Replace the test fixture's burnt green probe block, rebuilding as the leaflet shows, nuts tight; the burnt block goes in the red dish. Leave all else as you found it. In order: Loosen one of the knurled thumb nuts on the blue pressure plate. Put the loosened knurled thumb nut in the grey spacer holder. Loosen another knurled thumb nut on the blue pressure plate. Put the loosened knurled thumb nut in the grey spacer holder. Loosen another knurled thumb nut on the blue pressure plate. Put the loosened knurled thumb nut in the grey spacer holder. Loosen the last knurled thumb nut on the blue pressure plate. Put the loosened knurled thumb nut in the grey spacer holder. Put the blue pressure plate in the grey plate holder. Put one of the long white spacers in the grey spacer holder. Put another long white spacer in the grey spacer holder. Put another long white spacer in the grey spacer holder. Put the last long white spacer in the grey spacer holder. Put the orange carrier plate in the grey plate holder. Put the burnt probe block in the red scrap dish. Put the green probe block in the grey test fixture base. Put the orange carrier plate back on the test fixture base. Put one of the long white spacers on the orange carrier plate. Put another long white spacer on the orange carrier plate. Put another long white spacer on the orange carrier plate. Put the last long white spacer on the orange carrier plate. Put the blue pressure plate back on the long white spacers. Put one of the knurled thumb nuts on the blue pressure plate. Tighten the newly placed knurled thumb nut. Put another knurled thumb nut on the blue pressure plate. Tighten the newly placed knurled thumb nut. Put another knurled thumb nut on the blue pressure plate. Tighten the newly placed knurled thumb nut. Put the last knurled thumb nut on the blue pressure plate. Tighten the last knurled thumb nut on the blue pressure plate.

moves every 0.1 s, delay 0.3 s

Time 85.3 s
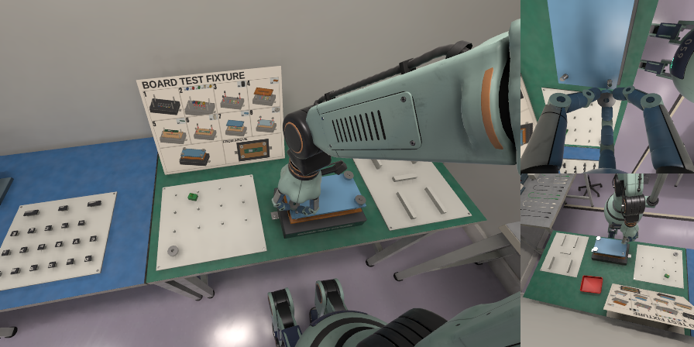C556 R515625309500600500466500406021t500481646i516508645m484509646e547507251 E490556

R444500503500547501500
R444501503500546501500
R444503503500547501500
R444506503501547501500
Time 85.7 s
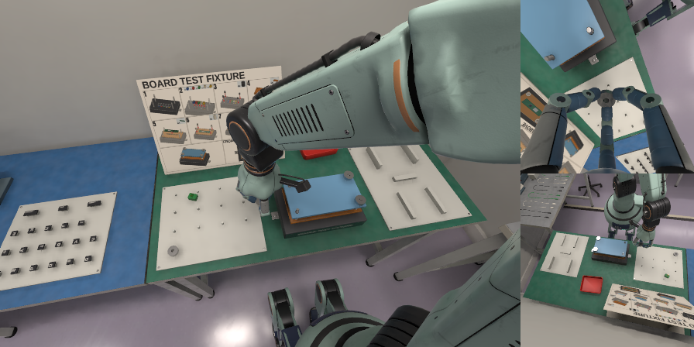C556 R492624311501600500414501449020t500481646i515508645m484508645e538511261 E490556

R446511503501546500500
R447517503500547501500
R451525503500547501500
R458533503501546501500
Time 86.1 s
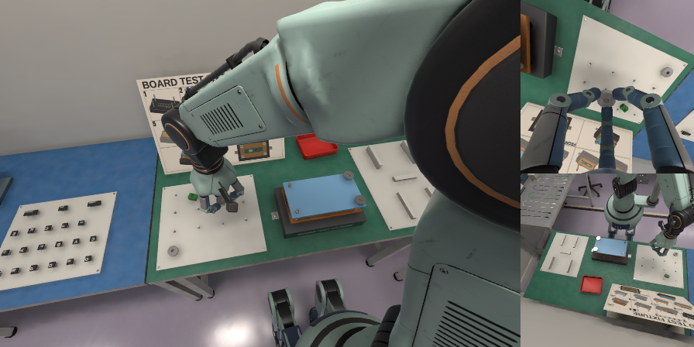C556 R468626312501600500401501516020t500481646i515508645m484509645e523517270 E490556

R467542502501547501500
R477546501501546501500i480485486m521484485
R488541501500539501500
R495532501500530501500
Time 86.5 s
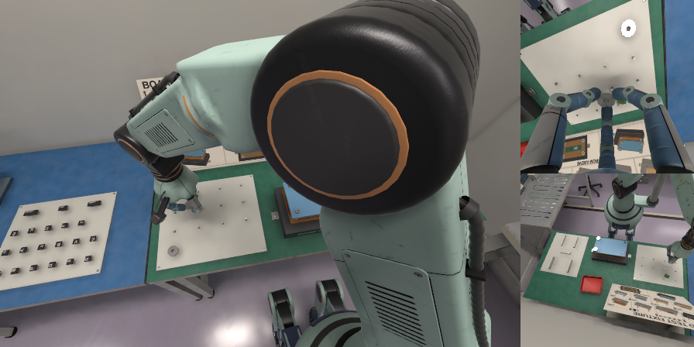C556 R448638313501600500435501576020t500481646i515508645m484508645e507528277 E490556

R499521500501517501500
R500513500
R501508500t500519490i484486489m518486488
R501505500t500515493i488489493m514489492
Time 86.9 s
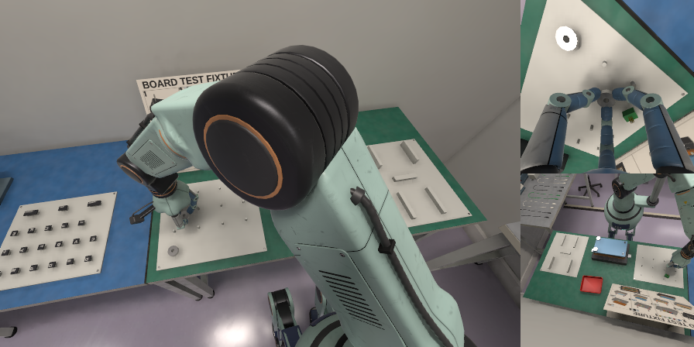C556 R443654314501600499482501598020t500481646i515508645m484508645e500536281 E490556

hold
R500501500i488489492
Rm514488491
hold
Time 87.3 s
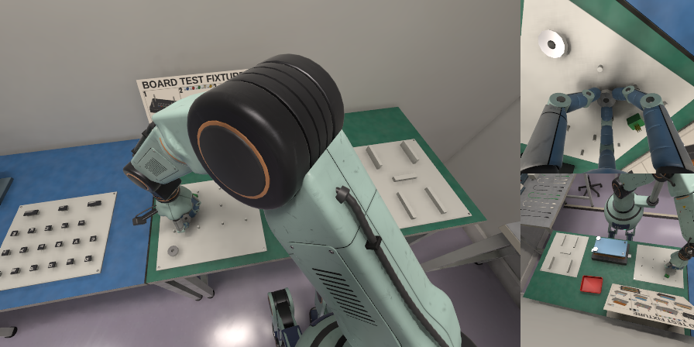C556 R443657314500600500484500599021t500481646i516508645m484508646e499536281 E490556

Rt500513494i489491494m512490493
R500501500500499500500t500504498i496497498m504497498
R500501500500498500500t500499500i501501500m499501500
R500501500500498500500t500497500i503502500m497502500
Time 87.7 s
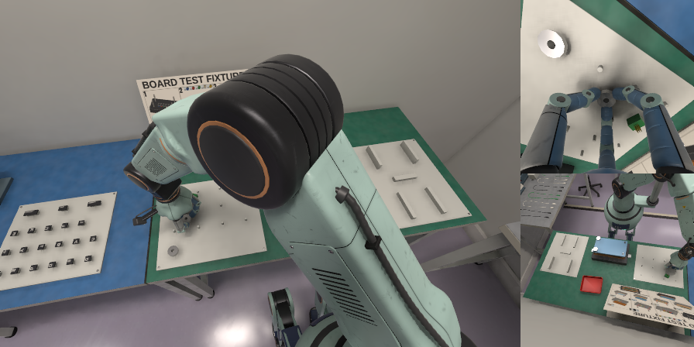C556 R443657314500600500484500599021t500480646i516508645m484508646e499537282 E490556

R500500500500498500500t500495500i504502500m496502500
R500499500500498500500t500492500i508505500m492505500
R500497500500498500500i507504501
R500491500m496503501
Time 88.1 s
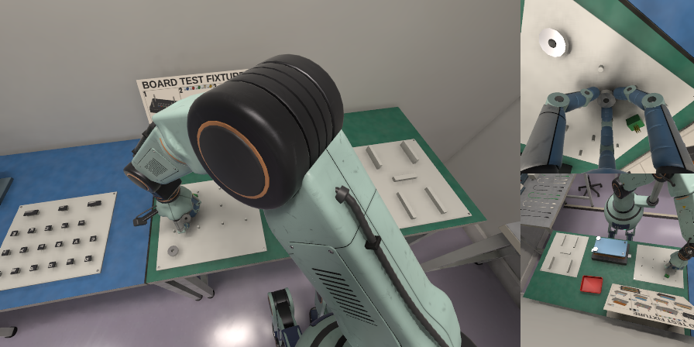C556 R443657314500600500481500598027t500477646i518510646m481510646e499537282 E490556

R500484500500501500500i502502501
R502474500500509500500
R506464501500520500500
R518457501500530499500t500501500
